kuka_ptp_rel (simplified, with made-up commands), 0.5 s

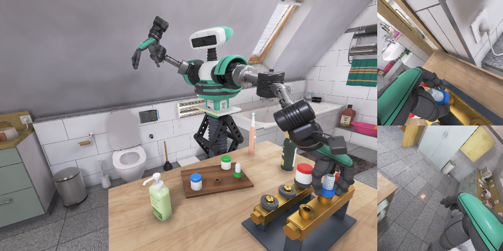R joints 121 18 -78 92 -96 100 -108, 430 32 1395, 0 0 -100, 100 0 0, 96, tips 15 -12 123, 21 106 124, 4 106 125, -13 107 122, -28 104 102. L joints 63 80 -65 39 55 -98 111, 224 806 1072, 2 0 -100, 90 -43 1, 28, tips 15 -25 125, 23 -68 126, 7 -68 126, -10 -40 66, -21 -39 60. Torso joints 397. Base. Camera 678 972 1393, -41 -85 -34, -89 46 -7

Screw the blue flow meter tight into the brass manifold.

R: PTP_REL {A1 -0.03, A2 0.00, A3 -0.02, A4 -0.07, A5 -0.02, A6 -0.03, A7 -0.06}
L: PTP_REL {A1 -2.33, A2 3.27, A3 -0.48, A4 5.64, A5 2.20, A6 2.11, A7 -1.18}
L: GRIP(11.7)
L: SET_thumb({thumb_x 0.5, thumb_y -8.1, thumb_z -2.6})
L: SET_index({index_x -0.7, index_y 2.6, index_z -1.2})
L: SET_middle({middle_x 0.1, middle_y 2.7, middle_z -1.5})
L: SET_ring({ring_x 0.0, ring_y -0.6, ring_z -2.5})
L: SET_little({little_x -0.3, little_y 0.0, little_z -3.1})
